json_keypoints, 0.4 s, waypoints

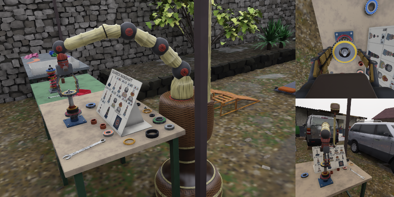R 757 -197 208, -1 1 -100, -100 2 1, 92. Base. Camera 984 1333 670, -42 -84 -35, -88 48 -7
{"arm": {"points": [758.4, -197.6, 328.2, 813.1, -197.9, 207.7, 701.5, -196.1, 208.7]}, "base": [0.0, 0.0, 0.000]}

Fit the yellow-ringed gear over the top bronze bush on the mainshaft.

{"arm": {"points": [757.7, -197.4, 265.1, 807.9, -197.8, 144.7, 705.6, -196.2, 145.5]}, "base": [0.1, 0.0, 0.000]}
